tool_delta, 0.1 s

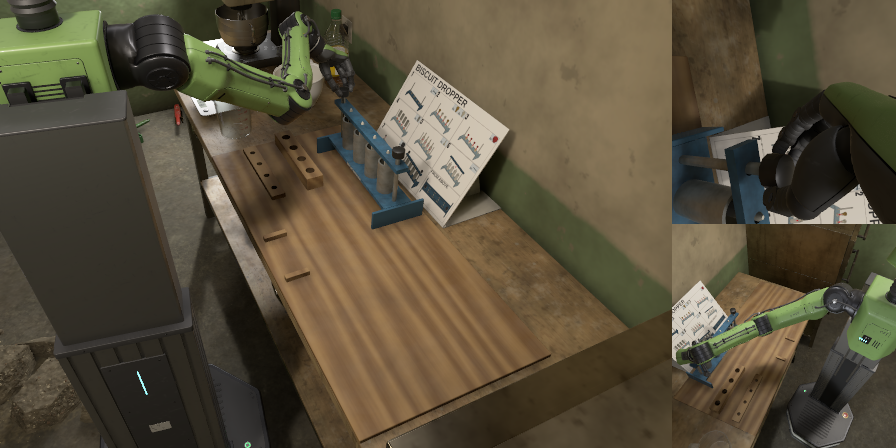R 23 746 1410, 40 83 -40, 57 11 81, 28, tips 15 26 124, 23 70 126, 6 67 126, -10 40 66. Base. Camera 969, 0 66 75, 100 0 0

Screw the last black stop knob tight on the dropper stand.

R501501500522526541484t501509498i500492499m500496498r500500498
